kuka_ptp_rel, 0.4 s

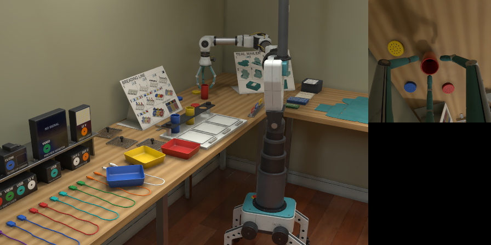R joints 109 73 -107 83 -86 88 73, 524 -478 938, 0 0 -100, -44 90 0, 67, tips 0 -40 199, 34 20 199, -35 20 199. Torso joints 324. Base. Camera -192 2377 1794, 27 -90 -35, -96 -29 0

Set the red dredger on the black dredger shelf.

PTP_REL {A1 -0.06, A2 0.03, A3 0.01, A4 0.09, A5 -0.03, A6 -0.06, A7 0.06}
GRIP(61.2)
SET_thumb({thumb_x 0.0, thumb_y 5.2, thumb_z 1.0})
SET_index({index_x -4.9, index_y -2.6, index_z 0.9})
SET_middle({middle_x 4.8, middle_y -2.7, middle_z 1.0})
